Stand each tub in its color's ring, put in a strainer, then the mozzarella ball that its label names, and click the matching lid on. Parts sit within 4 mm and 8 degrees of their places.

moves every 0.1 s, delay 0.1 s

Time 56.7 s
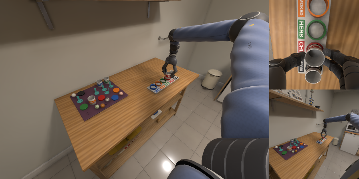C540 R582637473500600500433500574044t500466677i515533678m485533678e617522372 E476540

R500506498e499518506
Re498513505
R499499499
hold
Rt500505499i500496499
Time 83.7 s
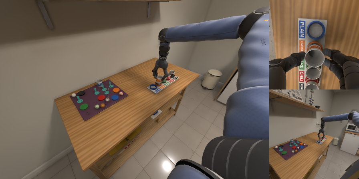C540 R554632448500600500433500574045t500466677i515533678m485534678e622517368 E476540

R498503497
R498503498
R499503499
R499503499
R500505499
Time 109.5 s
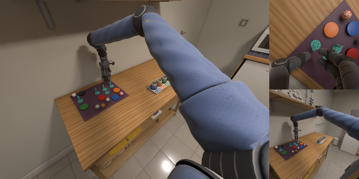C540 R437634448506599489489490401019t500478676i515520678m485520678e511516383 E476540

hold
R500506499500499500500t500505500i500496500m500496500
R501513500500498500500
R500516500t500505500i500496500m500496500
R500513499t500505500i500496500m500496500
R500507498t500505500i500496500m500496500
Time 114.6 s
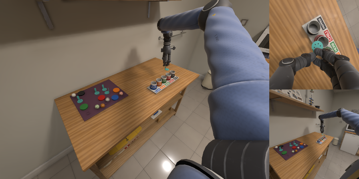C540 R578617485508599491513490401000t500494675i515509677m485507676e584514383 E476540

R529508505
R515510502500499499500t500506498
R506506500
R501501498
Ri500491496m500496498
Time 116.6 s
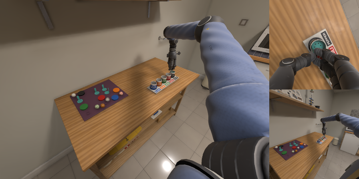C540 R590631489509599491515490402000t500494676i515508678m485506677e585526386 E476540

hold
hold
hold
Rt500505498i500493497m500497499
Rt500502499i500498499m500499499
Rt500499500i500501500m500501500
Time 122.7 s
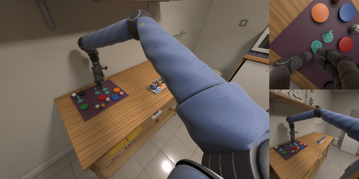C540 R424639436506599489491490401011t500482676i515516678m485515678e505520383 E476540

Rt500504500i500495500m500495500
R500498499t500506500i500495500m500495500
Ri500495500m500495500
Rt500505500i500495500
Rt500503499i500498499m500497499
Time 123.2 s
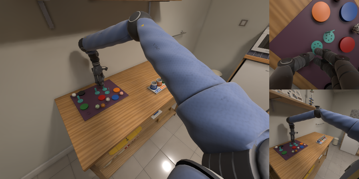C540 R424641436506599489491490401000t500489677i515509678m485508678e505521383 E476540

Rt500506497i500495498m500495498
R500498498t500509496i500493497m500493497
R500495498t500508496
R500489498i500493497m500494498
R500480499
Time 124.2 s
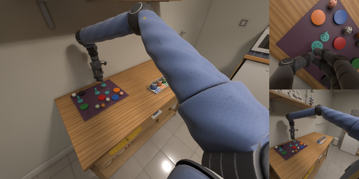C540 R424628436506599490492490401000t500492676i515507678m485504677e506514381 E476540

hold
Ri500493497
R501498499
R506491500
R514485502
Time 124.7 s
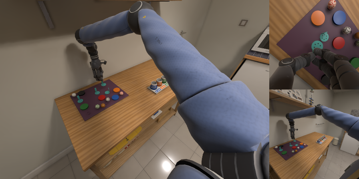C540 R424627436506599489491490401000t500492676i515507678m485504677e506513381 E476540

R528484506500499500500
R540487509500498500500e527489505
R548491512500498500500e533490506
R550494512500498500500e535493506
R551496512500497499500
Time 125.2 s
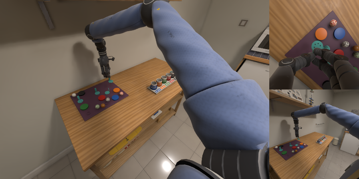C540 R443621441506599490494490401000t500492676i515507678m485504677e519507383 E476540

R551496512
R550496512500498500500
R552496512500498500500
R552496512500497499500e531498501
R550497512500497499500e529497499
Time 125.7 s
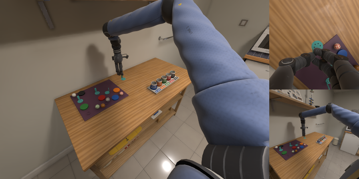C540 R472620448507599490499490400000t500492676i515507678m485504677e544503384 E476540

R550496512e528497499
R551496512500498499500e528499499
R551496512500498499500e528500498
R551496512500497500500e527501498
R551496512e525501498
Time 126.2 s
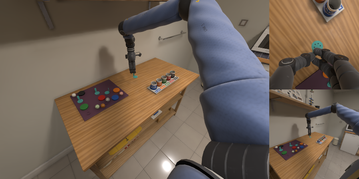C540 R496619455507599491502490400000t500492676i515507678m485504677e558501383 E476540

R552496512500498499500
R551495512500498499500
R550496511500497499500
R550496512
R551496512500498499500
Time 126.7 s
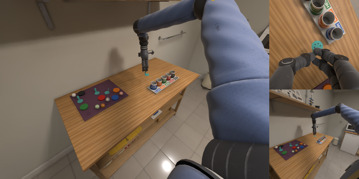C540 R523618462508599490507490401000t500492676i515507678m485504677e573500381 E476540

R551496512500498500500e517502497
R551496512501497500500e516504498
R551496511501497499500e518509499
R550497511500498499500e517514500
R551497512500498499500e515516502
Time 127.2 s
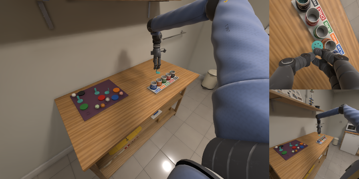C540 R550617469508599491511490401000t500492676i515507678m485504677e585501378 E476540

R550499512500498499500e513517502
R546502510500498499500e510519504
R539505508500498499500i500492497e508518503
R526508505
R515509502
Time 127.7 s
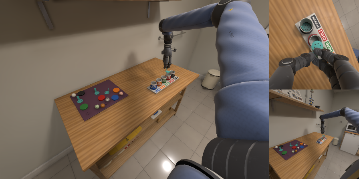C540 R574619475508599491515490402000t500492676i515507678m485504677e593507378 E476540

R505505500
hold
hold
R499498498
hold
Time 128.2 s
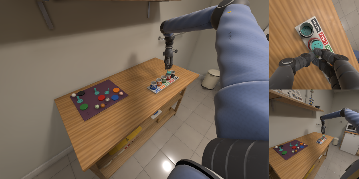C540 R576621476509599491515490402000t500492676i515507678m485504677e594509378 E476540

hold
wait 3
R498502498
R498506498
R499508498
R500506498
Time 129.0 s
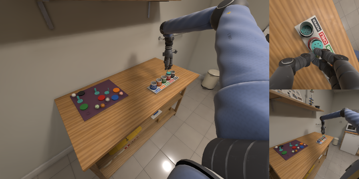C540 R576623476509599491515490402000t500492676i515507678m485504677e594510379 E476540

R500508498
R500510498
R500513498
R499513498
R499510498
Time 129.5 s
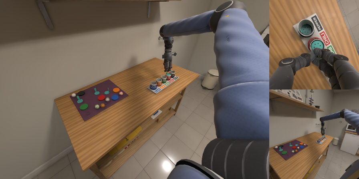C540 R576629476509599491515490402000t500492676i515507678m485504677e595513380 E476540

R500506498501499501500
R500502498
hold
hold
hold
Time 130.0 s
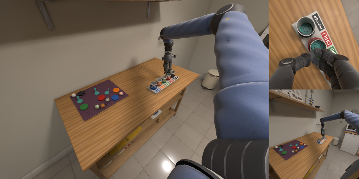C540 R576633476508599492516490402000t500492676i515507678m485504677e596515380 E476540

Rt500506497i500494497m500496498
Rt500502499i500498499m500499499
Rt500499500i500501500m500501500
Rt500498500i500502500m500502500
Rt500497500i500503500m500503500
Rt500496500i500504500m500505500
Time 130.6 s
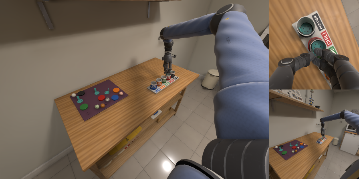C540 R576633476508599492516490402000t500490676i515509678m485505677e597515380 E476540

Rt500487500i500512500m500514500
Rt500490500i500510500m500513501
hold
hold
R499497499
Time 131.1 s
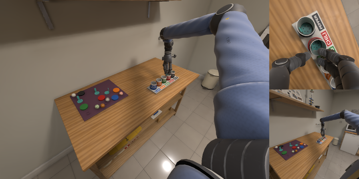C540 R576633476508599492516490402018t500479676i515520678m485519678e597515380 E476540

R499492499
R497487498
R487484494500501499500
R474483490
R460486486500502500500
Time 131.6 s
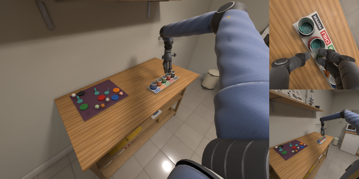C540 R574629475509599492515490402019t500478676i515520678m485520678e596513379 E476540

R453492484
R449497483500502500500e482498506
R449499483500502500500e479499507
R448499482500503500500e479501507
R449500482e479504508
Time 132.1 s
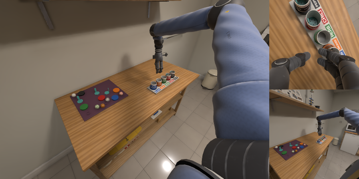C540 R550626468509599492512491401019t500478676i515520678m485520678e590509380 E476540

R449500483499502501500e477503508
R449500483499502501500e476504508
R449499482500502501500e477503507
R449499482500502501500e475503507
R448500482500502500500
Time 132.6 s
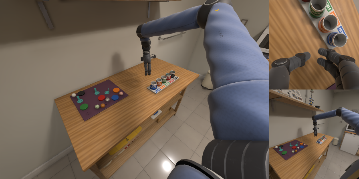C540 R521626458508599491508490401019t500478676i515520678m485520678e577508383 E476540

R448500483500502500500
R449500483500502501500
R450499483500503501500
R449499482e468504505
R448500482500502500500e464504505
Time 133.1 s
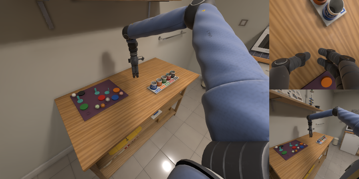C540 R497627451508599491504490401019t500478676i515520678m485520678e566510386 E476540

R449499483500502500500e464505504
R449500483500502501500e464507504
R449500483500502501500e464508503
R448500482500502501500e461508502
R449499483500502500500e457501498
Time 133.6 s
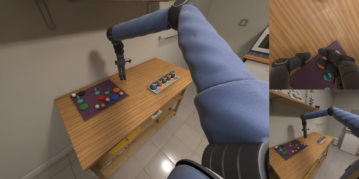C540 R470628442508599490500490400019t500478676i515520678m485520678e548510387 E476540

R448499483500502500500e453497495
R448499482500502501500e455499495
R449500482501502501500
R449500483501502501500
R450500483500502500500
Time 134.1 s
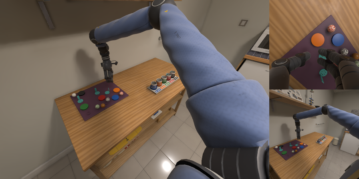C540 R443628434507599490496490401019t500478676i515520678m485520678e526510385 E476540

R448501482500503500500
R449502483
R454506484500502501500e458513490
R460508486e462514491
R474510490501501500500
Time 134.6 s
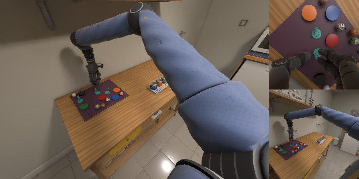C540 R417630425507599489492490401019t500478676i515520678m485520678e504515381 E476540

R485511494
R495508497
hold
hold
hold
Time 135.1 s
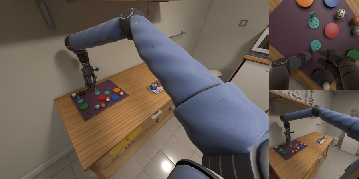C540 R410635423507599490491490401019t500478676i515520678m485520678e497519379 E476540

R499505499t500504500i500496500m500496500
R500512500i500495500m500495500
R500516500t500504500m500495500
R500513500t500504500i500495500m500495500
R500507498t500504500i500495500m500495500
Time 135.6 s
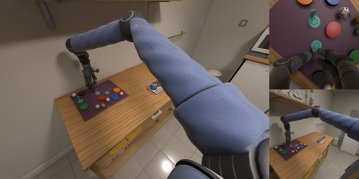C540 R410639424507599490491490401011t500482676i515516678m485516678e497522380 E476540

Rt500504500i500495500m500495500
Rt500504500i500495500m500494500
Rt500504500i500495500m500495500
R500499499t500504500i500496500
Rt500501499i500499499m500498499
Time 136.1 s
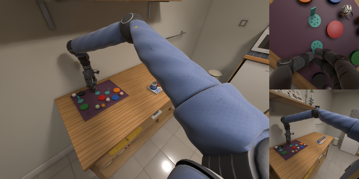C540 R410641423507599490491490401000t500488676i515509678m485508678e497523380 E476540

Rt500504498i500496498m500496498
R500498499t500507497i500494497m500493497
R500494499t500508497i500493497m500493497
R500489499
R499481498
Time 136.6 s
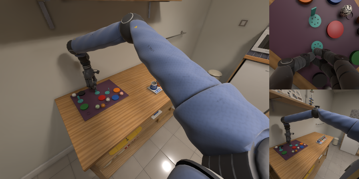C540 R410640424507599490491490401000t500492675i515507677m485504677e497522380 E476540

R499474498
R499471498
R500473498e495484492
R500483499e494488493
Re494497496
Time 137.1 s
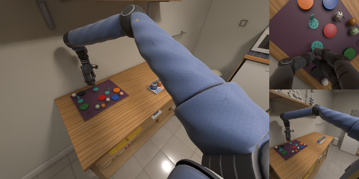C540 R410629424506599490492491401000t500492675i515507677m485504677e497515378 E476540

hold
hold
hold
hold
R500498498
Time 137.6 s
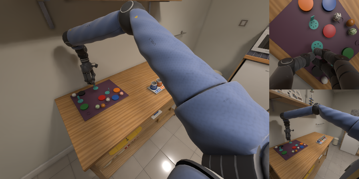C540 R410627424507599490492490401000t500492675i515507677m485504677e497513377 E476540

R500498498
hold
R500499498
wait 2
R506492500
R514485502
R528483506500499500500
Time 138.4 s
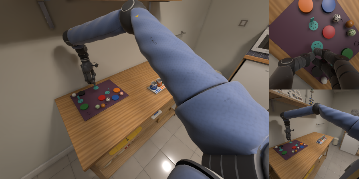C540 R412626424507599490492490401000t500492675i515507677m485504677e498512377 E476540

R540487509500498500500
R549491512500498500500
R551494513499498500500e539492508
R550496512499498500500
R550495512500497500500
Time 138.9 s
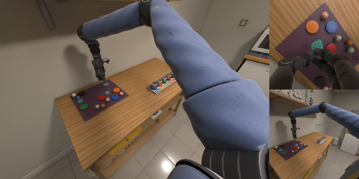C540 R434621430506599490495490401000t500492675i515507677m485504677e517506381 E476540

R552497512500497499500
R552496513500498499500
R551496512500498499500i500493497e534496502
R551496512500497500500e534494500
R550496512
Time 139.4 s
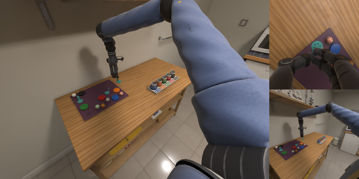C540 R461620437507599490499490400000t500492675i515507677m485504677e539502384 E476540

R551496512500498499500
R551496512500497499500
R551496512
R551497511500498499500e529499497
R551497512500497499500e527498496
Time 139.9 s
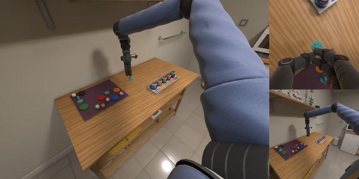C540 R491619445507599491504490401000t500492675i515507677m485504677e562499382 E476540

R550495512e527499496
R551496512500498500500e527501497
R550496512500498500500
R551496512500497499500
R550496512500497499500
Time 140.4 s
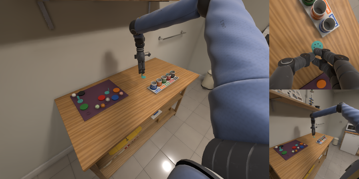C540 R515618451507599491508490401000t500492675i515507677m485504677e575498379 E476540

R550496512
R552496512501498499500e521502495
R551496512501497499500e518501495
R551496512500497499500e517504496
R549498511500498500500
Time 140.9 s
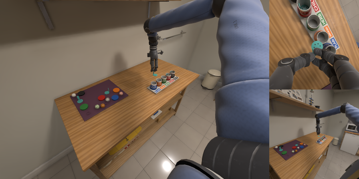C540 R544617459508599491513490401000t500492675i515507677m485504677e591498375 E476540

R546502510500498500500
R540506509500498499500e514516501
R527508506
R514510502
R505505501
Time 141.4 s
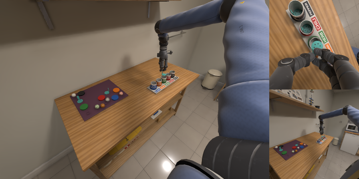C540 R562621463508599491516490402000t500492675i515507677m485504677e598503374 E476540

R501500499
hold
hold
R499503498501498500500
R499507497500497500500
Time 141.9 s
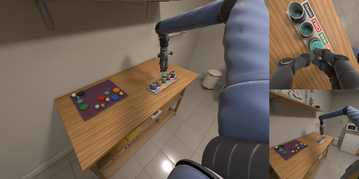C540 R563621464509599491516490402000t500492675i515507677m485504677e598503374 E476540

R499508497500498500500
R499506498e501513505
R499508498e503518506
R500511498e503519506
R500513499
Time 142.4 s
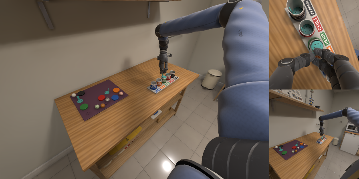C540 R562626463509599492518490402000t500492675i515507677m485504677e600507375 E476540

R500512499
R499509498
R499506498
R500503498
hold
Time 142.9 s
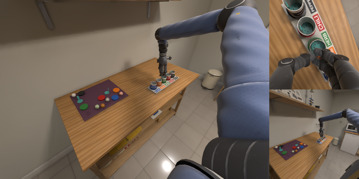C540 R562632463509599492518490402000t500492675i515507677m485504677e601511376 E476540

hold
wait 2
Rt500505498i500495498m500497499
Rt500502499i500498499m500499499
R499497499t500499500i500501500m500501500
Rt500498500i500502500m500502500
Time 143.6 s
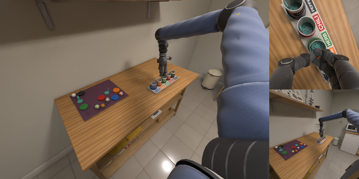C540 R562632463509599492518490402000t500491675i515508678m485505677e601511377 E476540

Rt500497500i500503500m500503500
Rt500496500i500504500m500504500
Rt500488500i500511500m500513500
Rt500491501m500513501
Rt500493501
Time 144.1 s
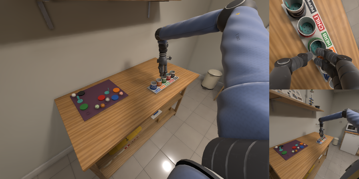C540 R562632463509599492518490402009t500482676i515516677m485513677e601511377 E476540

hold
hold
R499493498
R497488497500501500500
R487484494500507500500
R475483491500513500500
